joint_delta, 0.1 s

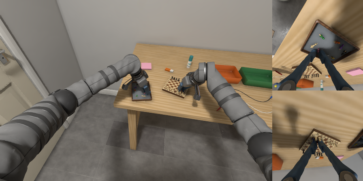R joints 53 17 -45 66 -162 84 163, 741 -119 35, 43 22 -87, -41 91 3, 4. L joints 58 20 -59 67 86 -85 9, 691 81 20, 24 -31 -92, 79 61 0, 11. Camera 99 17 629, 68 15 -71, 21 -98 0

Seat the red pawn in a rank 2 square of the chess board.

R499499500497500497500501 L498498500493500503495501
